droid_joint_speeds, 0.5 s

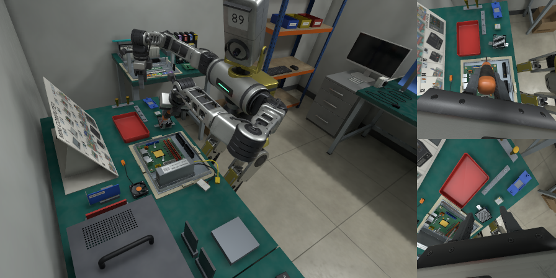R joints 97 74 -76 119 -77 108 79, 344 -318 222, -2 0 -100, -52 -85 2, 58. L joints 104 32 -89 119 106 -58 -21, 340 -41 229, 0 -56 -83, -95 25 -17, 28. Torso joints 370. Base. Camera 677 675 777, -47 -60 -64, -84 52 13

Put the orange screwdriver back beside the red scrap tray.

[0.36, -0.76, -0.44, -0.41, 0.41, -0.07, 0.94, 0.47, -0.09, 0.34, -0.07, 0.11, 0.10, 0.36, 0.88, 0.83, 0.000, 0.000, 0.000, 0.000]
